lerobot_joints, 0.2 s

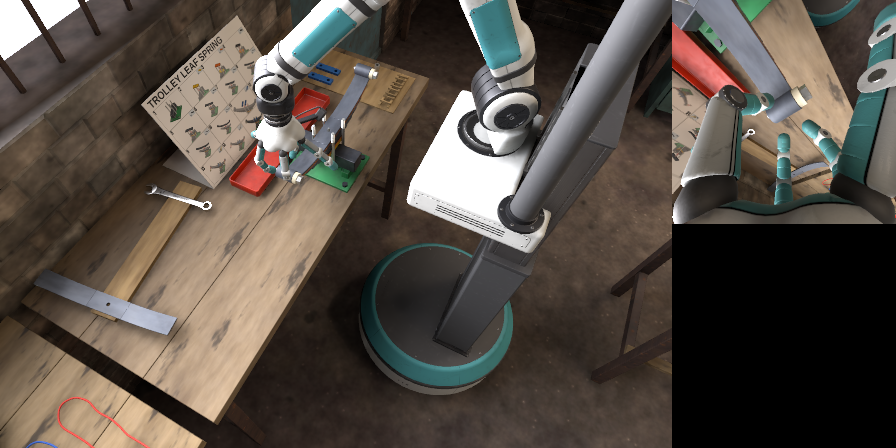R joints -29 20 116 0 44 -60, 467 229 1079, 0 0 -100, 1 100 0, 49, tips 0 -32 146, 112 -36 129, 19 26 147, -19 26 147, -110 -36 132. Torso joints 810. Base. Camera 30 793 1923, 25 -47 -85, -88 -47 0
{"j1.pos": -29.2, "j2.pos": 19.9, "j3.pos": 116.1, "j4.pos": 0.1, "j5.pos": 44.0, "j6.pos": -60.3, "grip.pos": 31, "thumb_x.pos": 0.0, "thumb_y.pos": -32.4, "thumb_z.pos": 146.4, "index_x.pos": 112.3, "index_y.pos": -36.1, "index_z.pos": 129.4, "middle_x.pos": 19.4, "middle_y.pos": 26.2, "middle_z.pos": 146.9, "ring_x.pos": -19.2, "ring_y.pos": 26.4, "ring_z.pos": 146.8, "little_x.pos": -109.7, "little_y.pos": -35.5, "little_z.pos": 132.1, "t1.pos": 810.0, "forward.pos": 0.0, "left.pos": 0.0, "turn_left.pos": 0.0}

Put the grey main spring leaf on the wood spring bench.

{"j1.pos": -29.3, "j2.pos": 21.8, "j3.pos": 116.1, "j4.pos": 0.1, "j5.pos": 42.2, "j6.pos": -60.3, "grip.pos": 31, "thumb_x.pos": 0.0, "thumb_y.pos": -32.6, "thumb_z.pos": 146.8, "index_x.pos": 112.0, "index_y.pos": -36.3, "index_z.pos": 129.5, "middle_x.pos": 18.8, "middle_y.pos": 25.5, "middle_z.pos": 146.8, "ring_x.pos": -18.7, "ring_y.pos": 25.9, "ring_z.pos": 147.0, "little_x.pos": -112.5, "little_y.pos": -36.4, "little_z.pos": 129.3, "t1.pos": 810.0, "forward.pos": 0.1, "left.pos": 0.0, "turn_left.pos": 0.0}
